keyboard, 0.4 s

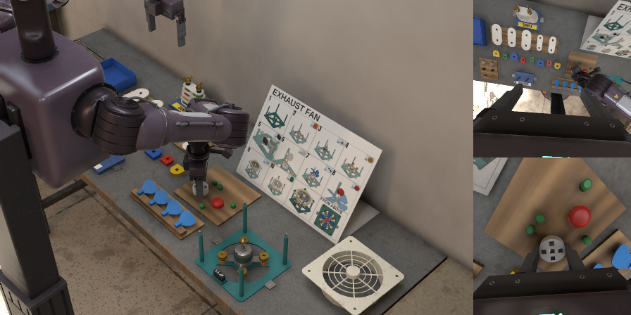R -121 1421 1518, 0 100 0, -4 0 -100, 46. L -203 985 1674, 0 100 0, 73 0 -68, 110. Base. Camera 1452, -1 65 76, 100 1 0

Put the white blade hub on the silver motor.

R> d9 r75 s19 q3 x12
